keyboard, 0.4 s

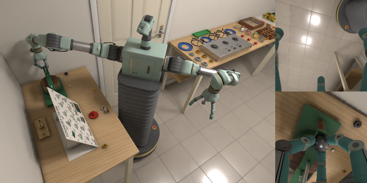R -672 929 1074, 0 100 0, 88 0 47, 25, tips 0 -21 146, 18 10 146, -17 11 146. L 475 826 661, 0 100 -1, -97 0 23, 142, tips 0 82 147, 71 -41 147, -71 -41 147. Base. Camera 1113, 5 73 68, 100 -7 0

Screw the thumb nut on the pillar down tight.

R> z8 thumb 0 -8 2 index 11 5 3 middle -9 6 3
